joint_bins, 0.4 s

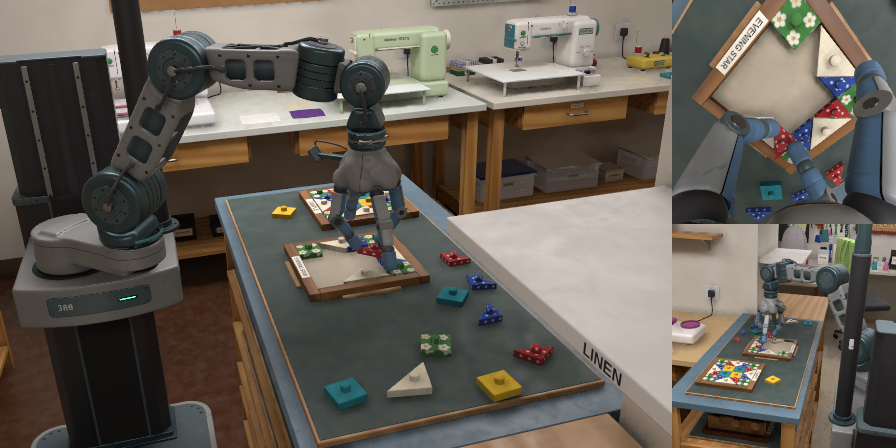R joints -46 -17 25 78 0 78 -27, 368 503 77, 0 0 -100, 0 100 0, 21, tips 0 -20 157, 107 0 151, 0 20 158, -106 0 151. Torso joints 499. Base. Camera 1373 184 547, -89 23 -39, 27 96 -4

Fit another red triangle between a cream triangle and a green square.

129 127 129 132 128 123 128 9 128 128 128 128 128 128 128 128 128 128 128 128 128 128 128 128
